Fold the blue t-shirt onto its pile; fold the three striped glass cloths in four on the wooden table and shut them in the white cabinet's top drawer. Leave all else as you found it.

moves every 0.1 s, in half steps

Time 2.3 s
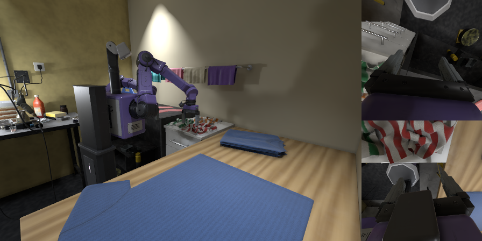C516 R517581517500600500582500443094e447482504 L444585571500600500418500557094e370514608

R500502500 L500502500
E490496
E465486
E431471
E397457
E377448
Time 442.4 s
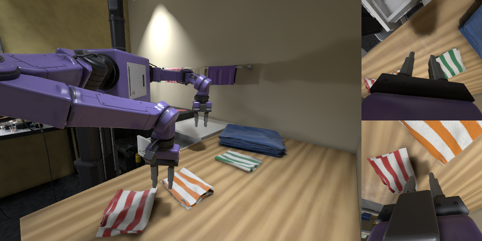C516 R486586359497600500600503492037e423505309 L527567456499600501600501505038e507502540

R483514493501500504500 L487532385498466498500e549518391
R483514493501500504500 L485534385498466498500e541522390
R481516493501500506500 L483536387498466500500e534518385
R481516493 L481538388498468500500e525522391
R481516493501500506500 L479540388496468503500e516526390
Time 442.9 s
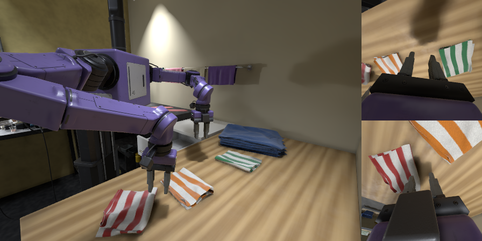C516 R482589358494600501600506492037e422505309 L525574432499600500596501529038e516504517

R479516493499500506500 L478542388495470507500e508530391
R477516494499500506500 L478546388493472509500e500538399
R475518496499500506500 L476550390493474509500e492544400
R475518496 L476552392493474509500e484546403
R473518496501500506500 L475556395491474510500e478548404
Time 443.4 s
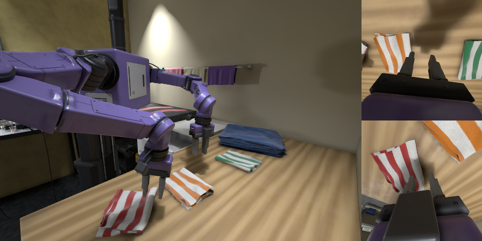C516 R478592357489599500599511492037e421505309 L521583411494600497588507546038e516511495

R471518497 L475556399491474510500e473546407
R475516496501500506500 L475550413493478507500e471542420
R479512497 L479538433495482505500
R488508500 L486524462
R492504501
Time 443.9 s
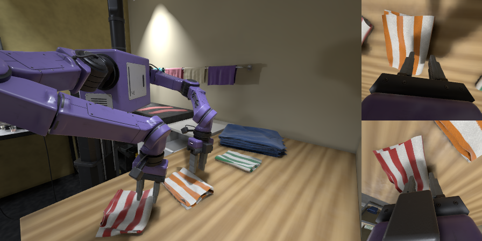C516 R474595356486599501599514492037e419504309 L516593393489599492580514559038e511518479

L498504498
hold
hold
hold
hold
R496502499
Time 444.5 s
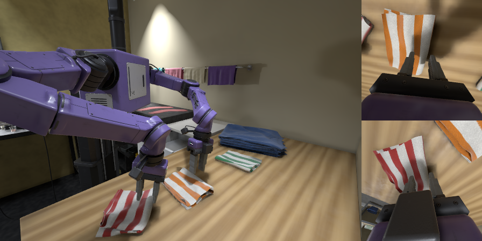C516 R474595356486599501599514492037e419504309 L516593393489599492580514559038e511518479

R495502497
hold
hold
hold
R498506500 L498508502
R498512500 L500518502
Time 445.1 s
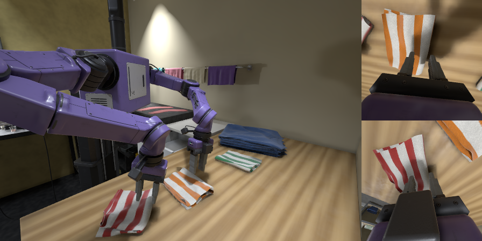C516 R473595356486599501599514492037e419504309 L516593393489599492580514559038e511518479

R498524500 L500530502
R498532500 L500538502
R498540500 L498544502
R496540501 L496546503e484532490
R498536500 L496538503
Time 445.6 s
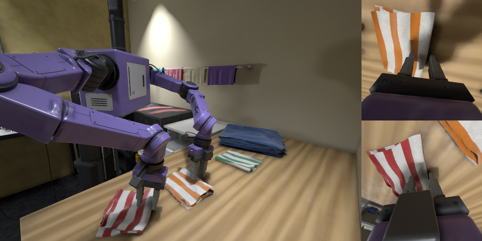C516 R473601356486599501599514493037e421507309 L517601393489599492580514559038e509522478

R496528501 L496530503
R498520500
hold
R498504500 L498506500
hold
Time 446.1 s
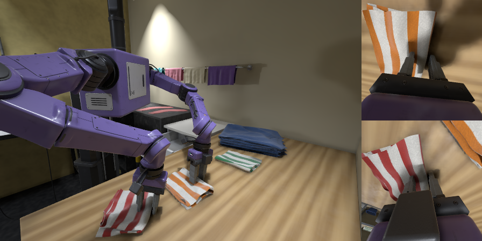C516 R473604356486599501599514492037e423508309 L517604393489599492580513559038e508524477

hold
R498504500500500500497 L498506500498500502497
hold
R498504500500500500497 L496504501498498502497
L496506501500498500497
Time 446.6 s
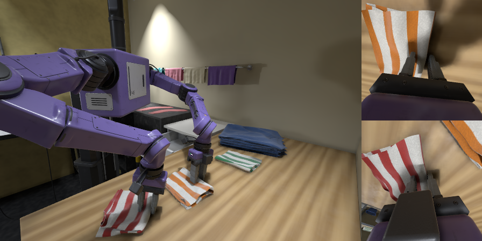C516 R473604356487599501599513492031e422508309 L517604394489599492580514559034e508524477

R498502498500500500497 L496504499500500500497
L494504499498500500497
R498502498500500500497 L494504499498500502500
L496504499498500502497
R498502500500500500497
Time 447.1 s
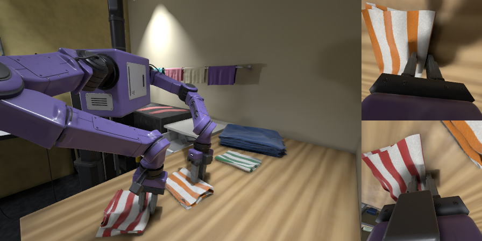C516 R473605356487599501599514492025e422508309 L517604394489599492579514559028e508524477

L496504499498500500497
R498502500500500500497
L496504501500500500497
R498502498500500500497
L496504501500500500497
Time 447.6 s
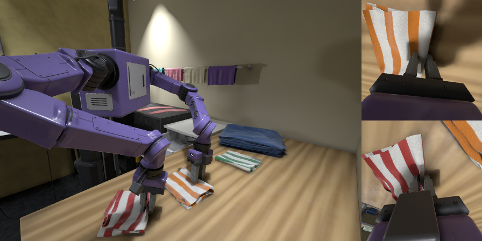C516 R473604356486599501599514492016e422508309 L517604393489599492579513559023e508524477

R498502498500500500497
L498502500498500500497
R498502500500500500497
L498502500500500500497
R498504500500500500497
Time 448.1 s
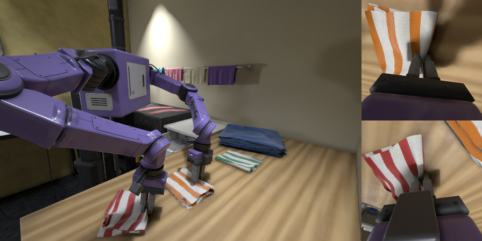C516 R473604356486599501599514492012e422508309 L517604393489599491580514559015e508524477

L498502502500500500497
hold
R498502500 L498502502500500500497
hold
L498504502500500500497
hold
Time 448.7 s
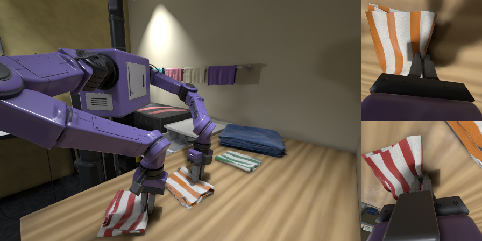C516 R473604356486599501599514492011e423508309 L517604393489599491580514559012e508524477

hold
hold
R498502500500500500494 L498502502502500500494
R498502500500500500494 L498500502502500500494
L498502502502500500495
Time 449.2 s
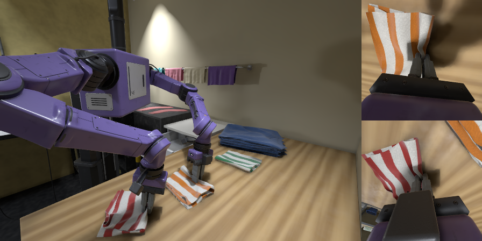C516 R473604356486599501599514492008e422508309 L517604393489599491580514559010e508524477

R498502500 L498502502500500500495
L498502500500500500495
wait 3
R498498500 L496496501
R498490500500500498500 L496488501
R496478501 L494478499502500498500
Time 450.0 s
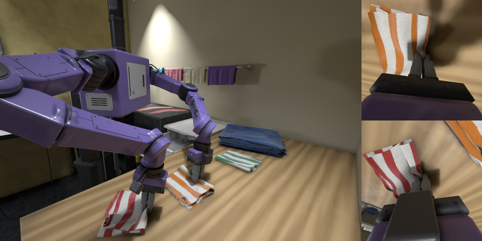C516 R473603356486599501599514492007e422508309 L517603393489599492579514559010e508524477

R496470501499500496500 L491468497
R496464501 L489462496501500496500e503488495
R496464501499500496500 L489462496
R496464501 L489462496502500498500
R496464501500500498500 L491464495502500498500
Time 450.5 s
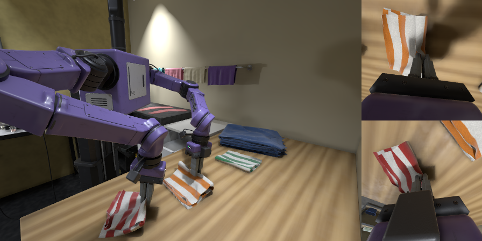C516 R473595356489599500599511492007e418504309 L515595392491599492580512559010e509520477

R496470501500500498500 L489468496
R496476501 L493476497502500498500
R496488501 L494486499
hold
hold
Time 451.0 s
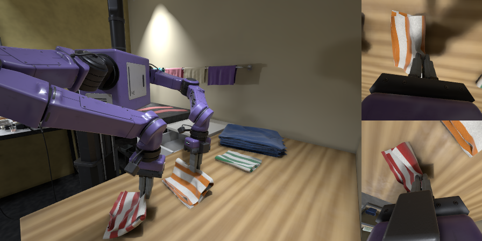C516 R473591356489599500599511492007e416501309 L514591391492599493580511559010e510516477

hold
hold
R500494500 L498492502
R506486499500500502500 L499480506498500502500
R514474498501500504500 L502464510497500505500e507496517
R522466498501500508500 L504454513495500507500
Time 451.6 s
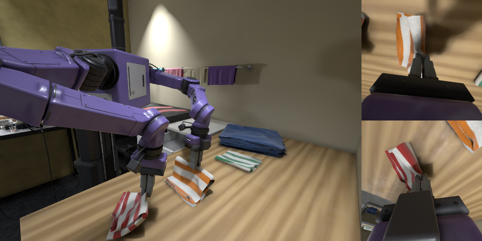C516 R474589355488599501599512492007e416501309 L514589392491599493580512559010e511515478

R528460497501500508500 L504448513495500507500
R532456497501500508500 L507448515495500507500
R532456495499500508500 L507450515497498507500
R532456495499500508500 L507454517497498507500
R534458494 L507456517497496505500e508490523
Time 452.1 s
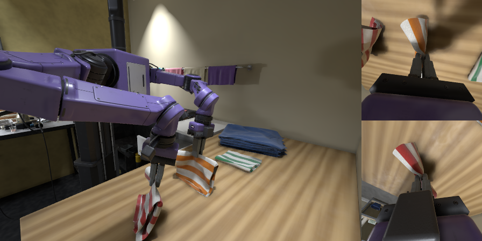C516 R481579354482598501598518492007e421503309 L516577395485598489578518559010e514511484

R536458494501500506500 L509460519497496505500
R537460494501500506500 L510462521497494505500
R537460492501500506500 L510466521497494505500
R539462492501500506500 L510468521497494505500
R537464492 L509474521497494505500
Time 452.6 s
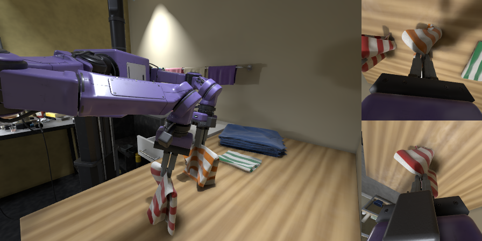C516 R490570353478597502597522492007e428505309 L519569399483597485575523562010e516508490

R534470494499500504500 L507478519
R526476496e539516506 L505486515498496502500
R514486498 L502492510
hold
hold
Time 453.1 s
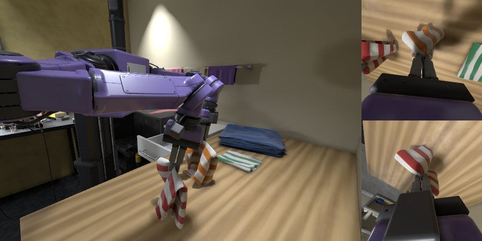C516 R495566352476597501597524492007e433506310 L520566401482597484573524563010e516506493

hold
hold
hold
hold
hold
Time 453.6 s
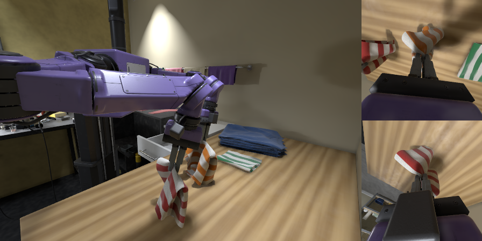C516 R494566352476597501597524492007e433506310 L520566401482597484573524563010e516506493

hold
hold
hold
hold
hold
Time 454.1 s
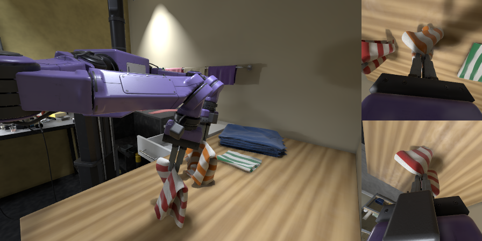C516 R494566352476597501597524492007e433506310 L520566401482597484573524563010e516506493

hold
hold
hold
hold
hold
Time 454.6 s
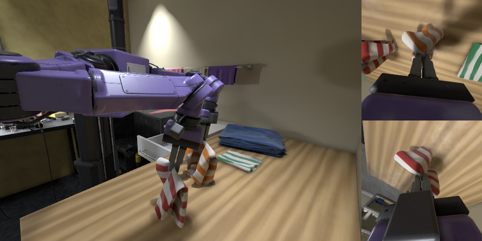C516 R494566352476597501597524492007e433506309 L520566401482597484573524563010e516506493

hold
hold
hold
hold
hold
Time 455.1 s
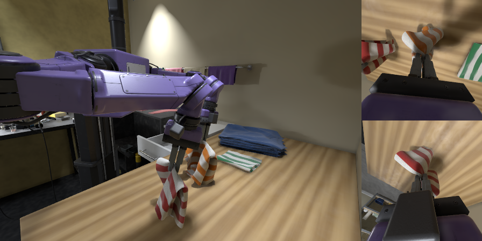C516 R494566352476597501597524492007e433506309 L520566401482597484573524563010e516506493

hold
hold
hold
hold
hold
hold
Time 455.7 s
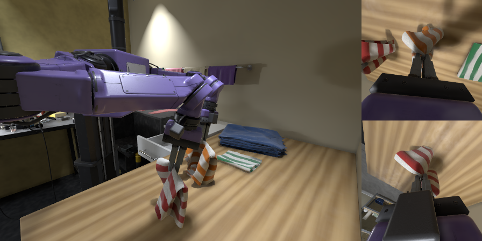C516 R494566352476597501597524492007e433506310 L520566401482597484573524563010e516506493

hold
hold
hold
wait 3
L488500504
L479498506
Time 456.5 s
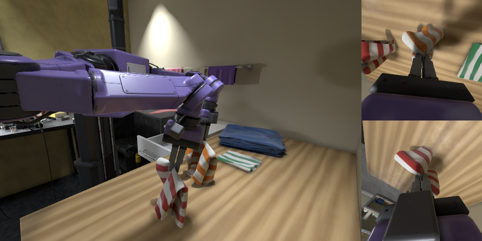C516 R494566352476597501597524492007e433506310 L520566401482597484573524563010e516506493

L463498510500498500500e500508512
L453496512
L445496513500496500500
L441496512500496500500
L441498510500496500500
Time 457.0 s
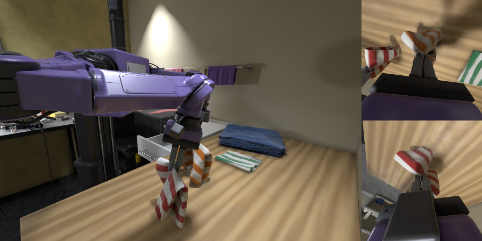C516 R494566352476597501597524492007e433506310 L511565403482597483572524565007e517505496

L440500508500496500500e501500504
L442502505500496500500e500502500
L442502504500496502500e499504496
L441504502500494502500e499502496
L442506504500494502500e499504496
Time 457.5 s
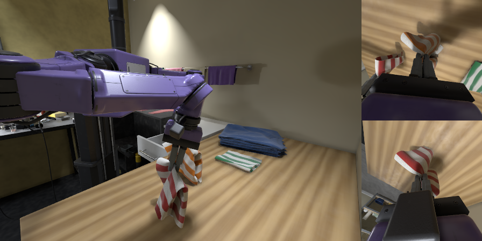C516 R494566352476597501597524492007e433506310 L500565404483597483570524567007e517504497

L447510511500494500500e501504504
L461514521e500510514
L481522532
L502526538
L519530541
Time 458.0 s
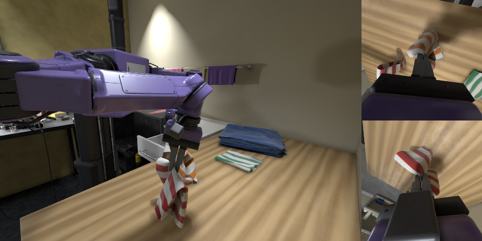C516 R494566352476597501597524492007e433506310 L492569408483597482568524569003e517505500

L529528540
R498502500 L533528539e497520543
L532528537e495526541
L532530535
L530532536
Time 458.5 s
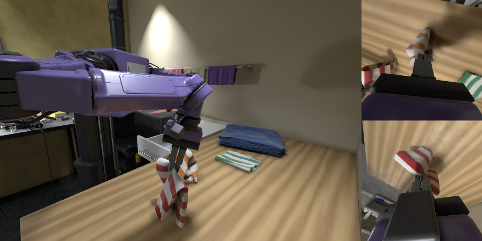C516 R494566352476597501597524492007e433506310 L499574416483597482568525569003e516509509

L530534534
L530536534
L528538532
L528540532
L525540530e491526522
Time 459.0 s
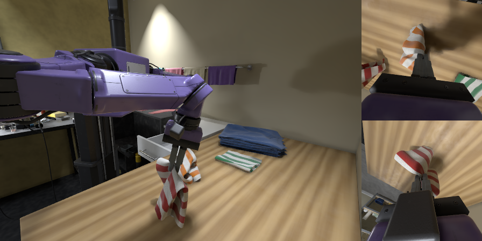C516 R494566352476597501597524492007e433506310 L506582423483597482568525569003e515512516

L527540530e491526520
L525540530500498500500e490526524
L527540530e491522518
L525542530e491520518
L525542530e490522514
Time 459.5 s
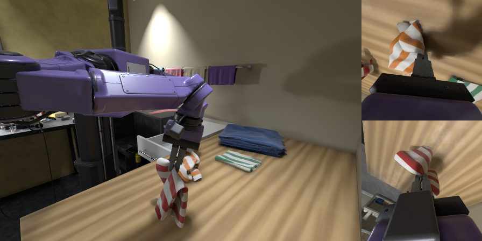C516 R495566352476597501597524492007e433506310 L511589429483597482567525570003e513517521

L525542528
L523540529
L520534525
L515528520
hold
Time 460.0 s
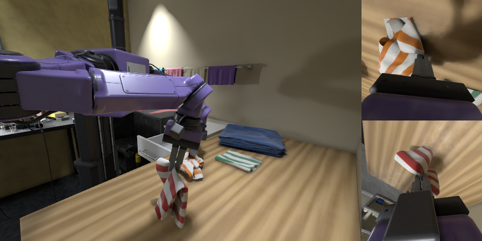C516 R495566352476597501597524492007e433506310 L517598435483597482568525569003e511520524

L503508506
hold
hold
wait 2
L500502502497504505500
L503502504489506510500
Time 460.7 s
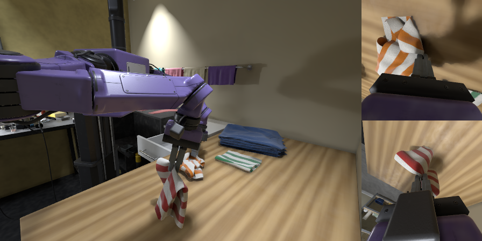C516 R495566352476597501597524492007e433506310 L518599435483597482567525570003e511520524

L507504505483512519500
L510504509478514526500
L513504508472518529500e485536507
L514506510473518531500e486540498
L515506508473520531500
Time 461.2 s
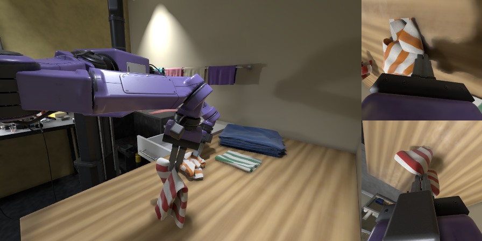C516 R495566352476597501597524492007e433506310 L520599436466590472568544558003e508525527

L515506508477522532500
L517508507477522532500
L517508507479522532500
L515508506482520527500
L511506504485516521500
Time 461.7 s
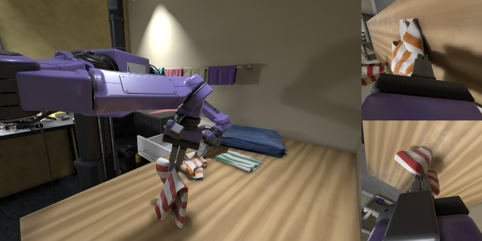C516 R495566352476597501597524492007e433506310 L524601438439571465561570536003e508531520

L505504503492510511500
hold
hold
hold
R489498494500496500500 L496500501500500500512
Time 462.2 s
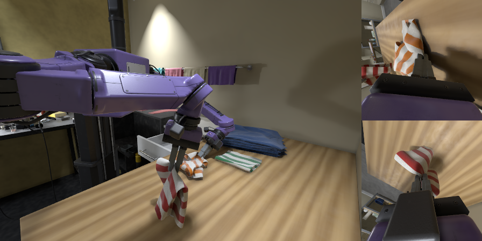C516 R494566352476597501597524492007e433506310 L525601438434567465559574531003e508532516

R481496485500490502500
R467494473500482500500 L498500502
R458496464500476500500 L500500502
R450498457500472500500 L503500506
R450500456500470500500 L507498507502500498500
